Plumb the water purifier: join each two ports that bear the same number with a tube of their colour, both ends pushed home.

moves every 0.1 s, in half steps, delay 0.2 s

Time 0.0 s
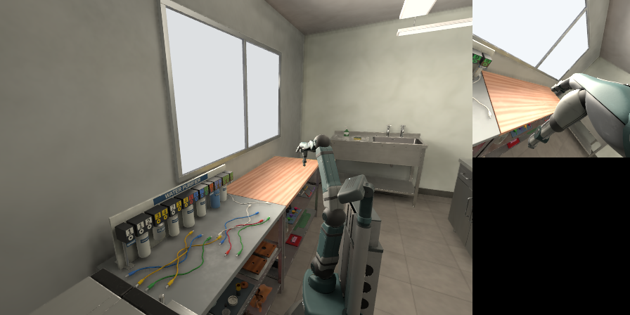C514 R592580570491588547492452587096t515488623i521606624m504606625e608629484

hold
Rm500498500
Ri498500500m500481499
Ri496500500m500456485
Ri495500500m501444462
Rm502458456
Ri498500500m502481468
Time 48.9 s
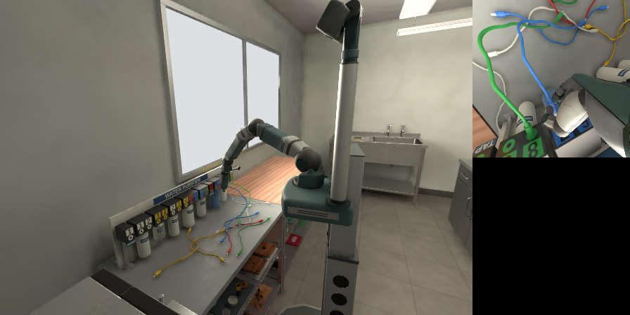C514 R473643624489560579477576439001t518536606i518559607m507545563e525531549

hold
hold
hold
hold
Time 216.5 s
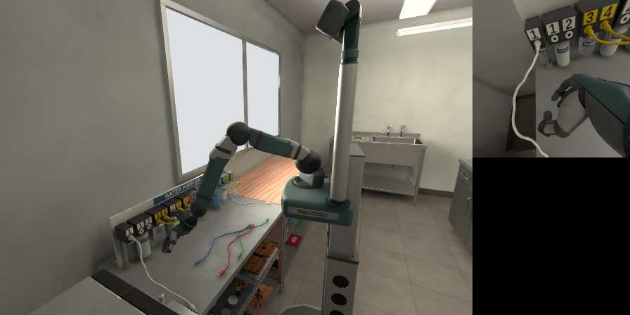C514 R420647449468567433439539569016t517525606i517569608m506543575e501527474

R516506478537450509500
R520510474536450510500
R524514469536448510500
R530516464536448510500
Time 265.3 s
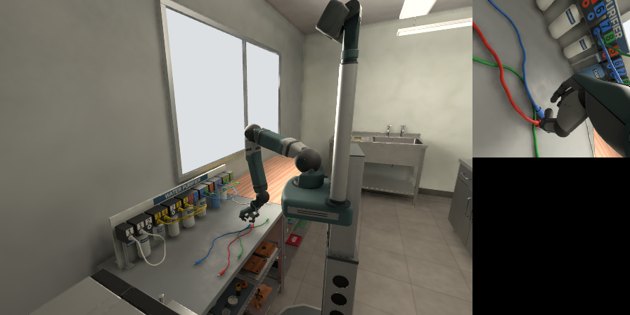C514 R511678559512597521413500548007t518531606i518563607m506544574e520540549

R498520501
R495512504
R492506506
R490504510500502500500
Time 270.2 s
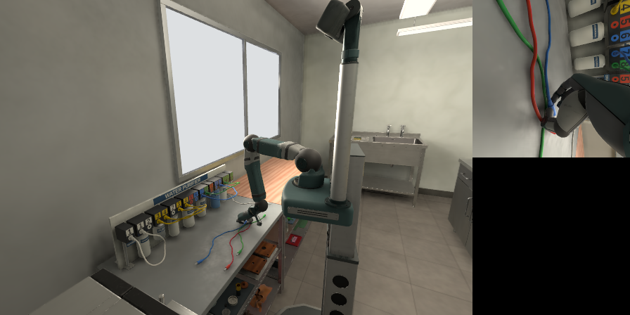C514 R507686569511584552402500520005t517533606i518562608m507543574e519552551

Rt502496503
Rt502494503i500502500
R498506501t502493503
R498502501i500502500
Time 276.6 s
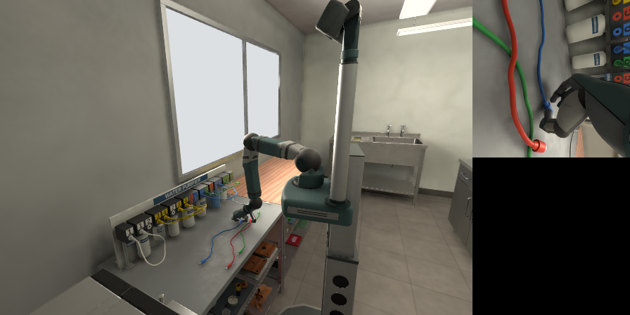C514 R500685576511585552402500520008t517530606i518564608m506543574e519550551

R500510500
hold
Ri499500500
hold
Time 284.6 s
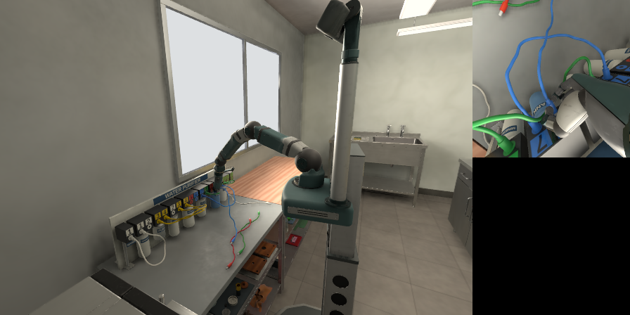C514 R463643617498566575467570437001t518535606i520558608m506545562e520534546

R486500511t501519489i499483488
R498502501500500500500t502521487i502480486
R500498500t501521488
hold
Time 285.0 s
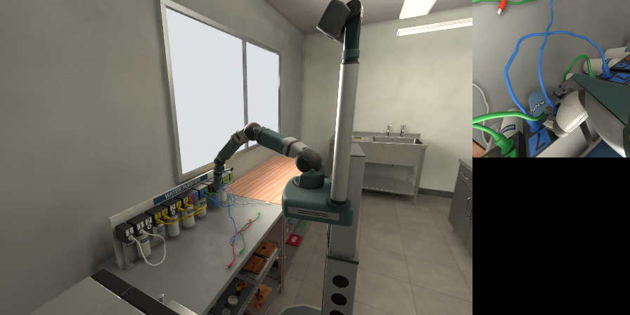C514 R463643617498567575468570437001t519535605i519558608m506545562e520536546

hold
hold
hold
R491498507503498500500
R484498512503494500500
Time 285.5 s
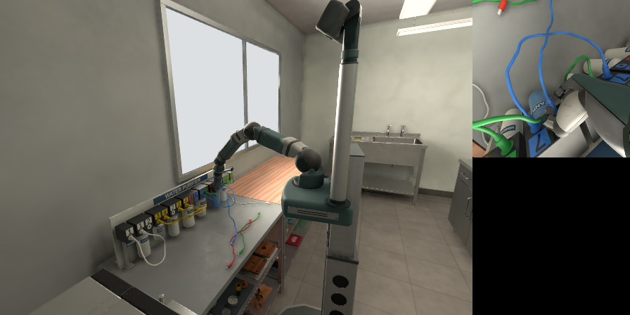C514 R463643617498567574468570436001t519535606i518558608m506545562e520535546

R478498517
R475496520
R474494522
R479496522
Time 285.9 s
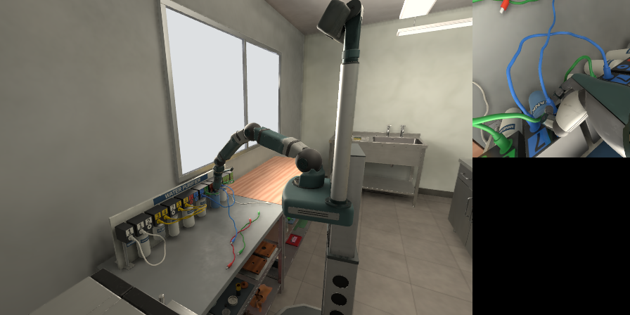C514 R462644618497567575470570436000t520536605i519558608m506545562e519537547

R482494522
R483492523
R485494519
R488494514
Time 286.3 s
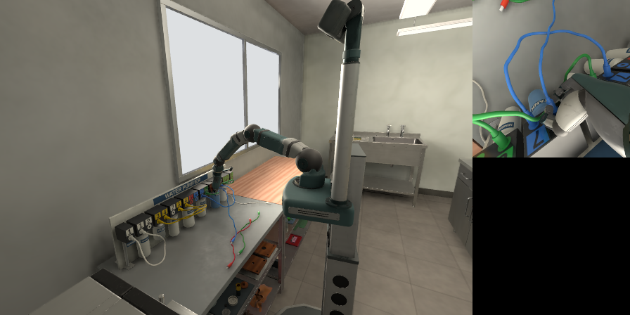C514 R461643619497567575470571436000t520536604i519558607m506545562e519538547

R491496507
R494498502
R499498498
R504498495
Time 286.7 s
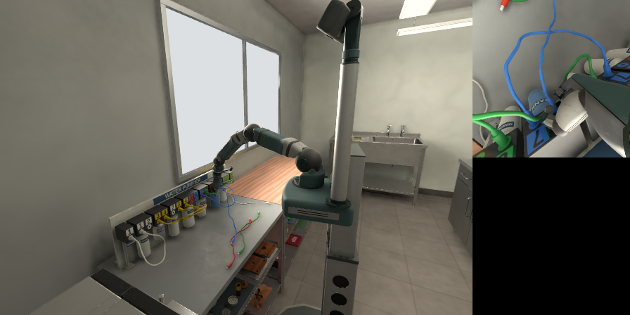C514 R461643619496566575470571436000t520536605i519558608m506545562e519537547

hold
R503500498
hold
hold
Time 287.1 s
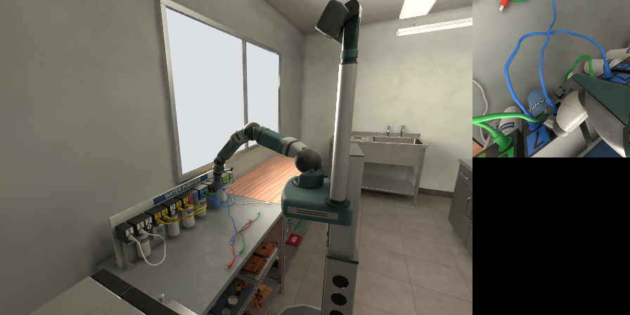C514 R462643618496566575469571436000t519536606i518558608m506545562e520536547

R497500500t501518489i504482488m500500501
R494500499t500507495i502492494m500499505
Rt499495501i500506499m500499510
Rt498492500i498510500m500500508
R497498500t498489501i498512500m500500506
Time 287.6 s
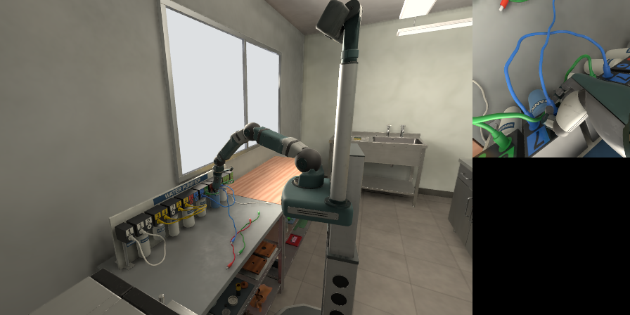C514 R462643618496566575469571436001t519535606i519558608m506544565e520536547

R498496497t498491501i498510500m500500504
R500490490500498500500t500496501
R500484480500496500500
R504474469t500501500
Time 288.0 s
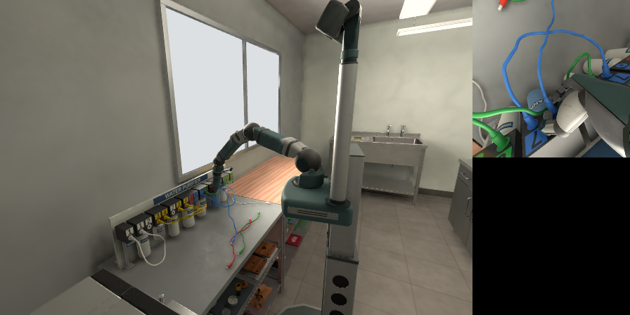C514 R461642617496566575469571436018t517524607i517571607m506544573e519535546

R509468460501498502500
R518462461501506504500i500499500
R524460466502514509500
R537456466502526516500i500499500
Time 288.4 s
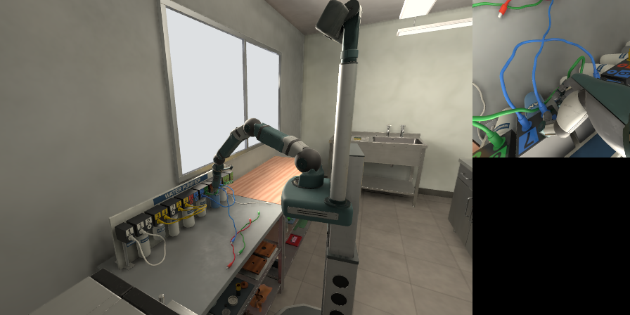C514 R462638612494565575470571436018t517525607i517572607m506544574e520528543

R551450458503534520500i500499501
R568446447501540524500
R580446440500542526500i500499500
R589454439498542527500
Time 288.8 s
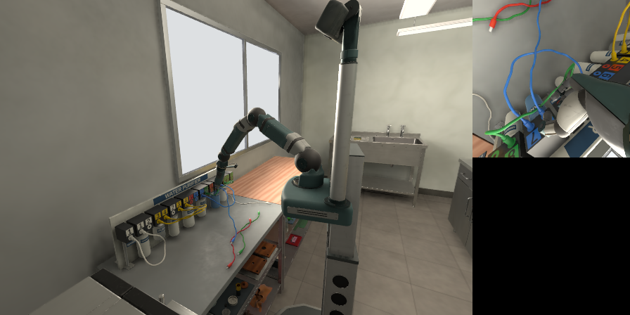C514 R471628603501564577450567445017t517525607i517570608m506544574e529509535

R595468439498542527500
R599492439498540527500i500499500
R599516441499540528500
R590548450499540528500
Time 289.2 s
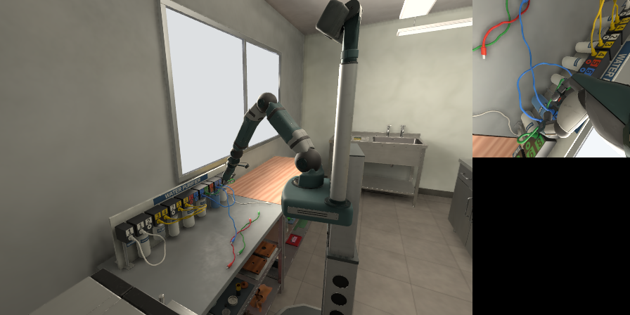C514 R489619591511565575424554464016t517525607i517569608m506544574e540495526

R579574462498540530500
R563596474496540531500
R549606482496538531500
R537614489497536532500
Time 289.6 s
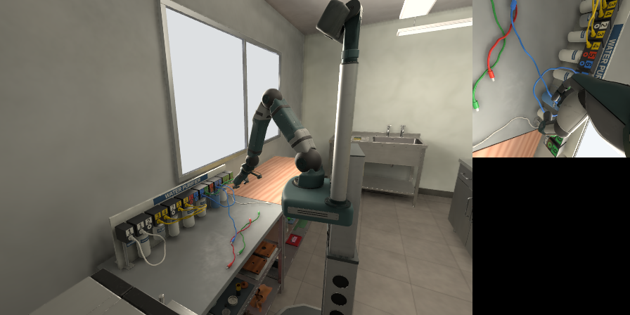C514 R507630580517569570407536487016t517525607i517569608m506544574e540499532

R528614496498536534500
R519602498499530531500
R512584499498524527500
R504560499499516521500
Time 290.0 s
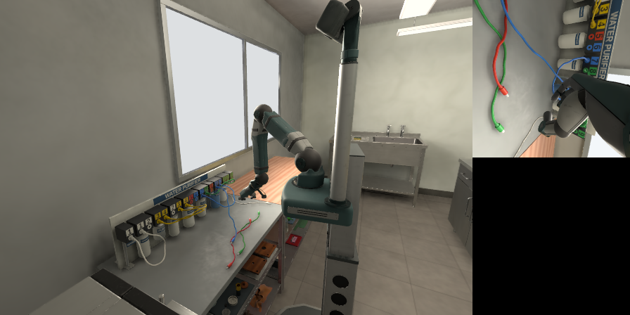C514 R514653578518575564402513512016t517525607i517569608m506544574e531522548

R503542500499512516500
R500522500
R500508500
hold
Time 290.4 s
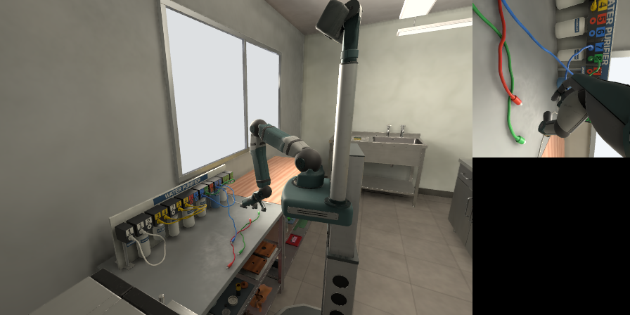C514 R515665578514578561403500523016t517525607i517569608m506544574e528535553

hold
hold
R500510500499496493500t501504500i501496500
R500520500498490484500t501505498i501495498m500500499
R499534498496486478500t500503500i500497500m500499500
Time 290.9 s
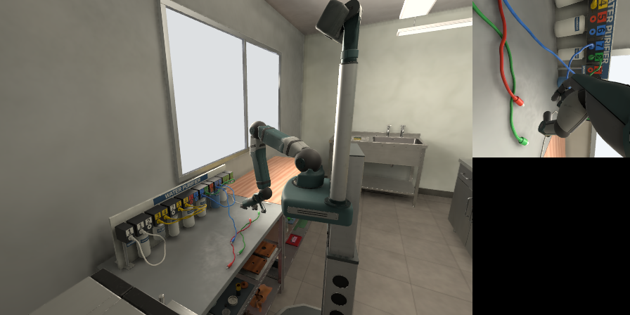C514 R515666578515578561402501522015t517526607i517568608m506544574e528535554

R500546497494484476500t501506498i501494498m500500499
R500558497497486480500t500500501i500500501m500500501
R500562497497488487500t500504498i501494498m500500499
R500556497498494491500t499498501i499502501m500500501
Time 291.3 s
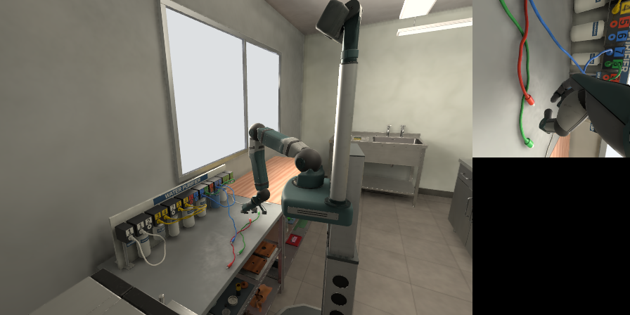C514 R516675578520577561402517512006t518532605i518562607m506543574e527540554

R499544498t500498501
R499530498
R499520498500500500500
R499510498t500499500i500501500
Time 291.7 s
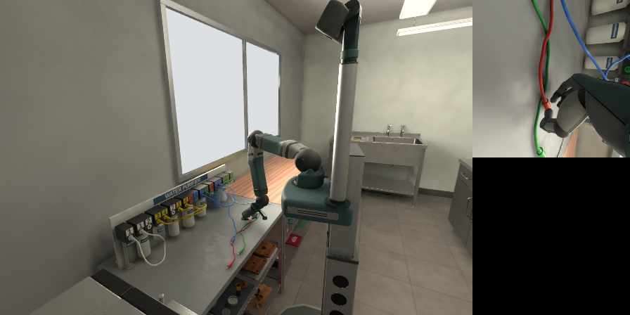C514 R516685578521576561402520509009t517530606i518564607m506543574e525549556

hold
hold
hold
R502504499499506506500t500505500i500496501
R502504499500510510500
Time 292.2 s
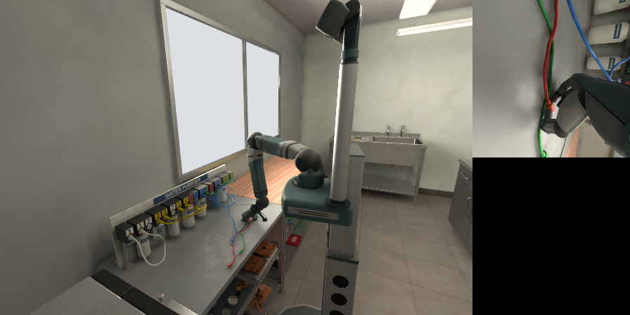C514 R515686578521576561402520509009t518529606i518564607m506543574e525550556

R502502499500508510500
Rt500503500i500496501
R503502500i501495500
Rt501502498i501496498m500500499
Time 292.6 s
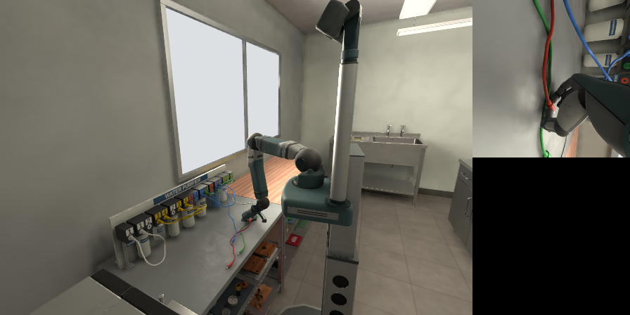C514 R515686577520577560402514513004t517532607i518561608m506543574e525551556

Rt502512494i502488493m500500497
R503500500t503520488i504481487
R503486500t503521488i504480487m500500497
R505470504t503521487m500500497
